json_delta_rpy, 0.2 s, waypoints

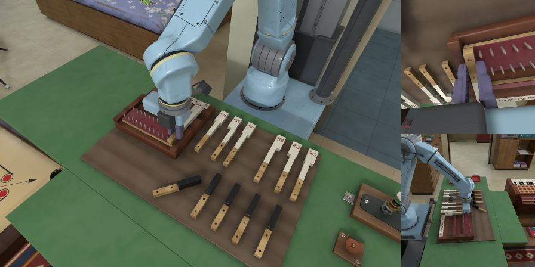R 496 -52 62, 1 1 -100, 5 -100 -1, 11. Camera 787 209 520, -54 -36 -76, -57 82 1

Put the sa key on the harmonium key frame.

{"arm": {"position": {"x": 0.0, "y": 0.0, "z": -2.1}, "grip": 0.00}}
